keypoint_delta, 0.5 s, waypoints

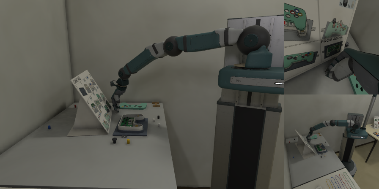R -162 379 1196, 9 93 -35, -54 34 77, 1, tips 15 35 124, 16 58 125, 6 44 70. Base. Camera 1178, 0 23 97, 100 1 0

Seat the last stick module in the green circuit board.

R503466484506502505510499497t501509497i501491497m500500495 B500500500
